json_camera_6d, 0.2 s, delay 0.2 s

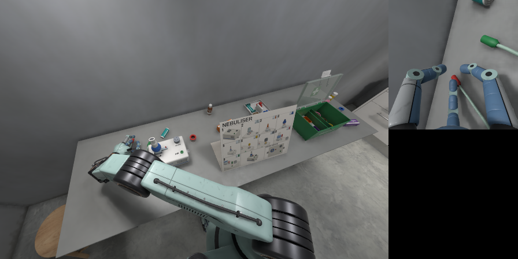R -371 68 794, 16 -47 87, -8 87 49, 31, tips 0 -24 146, 21 12 146, -20 12 147. Base. Camera 730, 0 -57 -82
{"arm": {"position": [-0.371, 0.068, 0.794], "rotation": [0.984, 0.150, -0.100, -0.083, 0.867, 0.491], "gripper": 0.031, "thumb": [0.000, -0.024, 0.146], "index": [0.021, 0.012, 0.146], "middle": [-0.020, 0.012, 0.147]}, "base": [0.000, 0.000, 0.000]}

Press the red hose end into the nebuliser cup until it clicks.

{"arm": {"position": [-0.391, 0.071, 0.802], "rotation": [0.995, 0.084, -0.054, -0.047, 0.872, 0.488], "gripper": 0.025, "thumb": [0.000, -0.020, 0.145], "index": [0.017, 0.010, 0.144], "middle": [-0.016, 0.009, 0.145]}, "base": [0.000, 0.000, 0.000]}
